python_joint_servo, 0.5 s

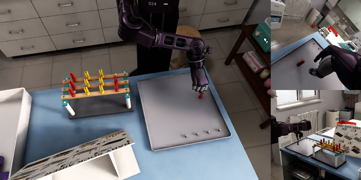R joints 84 -6 -107 89 44 -67 88, 459 202 87, 2 1 -100, 92 40 3, 12, tips 13 22 104, 13 57 105, 5 36 62, -9 34 55, -18 33 50. Torso joints 727. Base. Camera 943 -17 809, -53 -7 -84, -9 100 -3
arm.servo_j([1.471, -0.107, -1.870, 1.556, 0.762, -1.167, 1.537])
arm.gripper.move(0.012)
arm.move_thumb(0.013, 0.022, 0.104)
arm.move_index(0.013, 0.057, 0.105)
arm.move_middle(0.005, 0.036, 0.062)
arm.move_ring(-0.009, 0.034, 0.055)
arm.move_little(-0.018, 0.033, 0.050)
torso.move(0.727)
base.move(0.000, 0.000, 0.000)

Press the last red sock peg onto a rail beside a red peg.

arm.servo_j([1.334, -0.177, -1.788, 1.425, 0.669, -1.194, 1.432])
arm.gripper.move(0.013)
arm.move_thumb(0.012, 0.022, 0.104)
arm.move_index(0.012, 0.057, 0.105)
arm.move_middle(0.006, 0.037, 0.063)
arm.move_little(-0.018, 0.033, 0.049)
base.move(0.000, 0.000, -0.001)
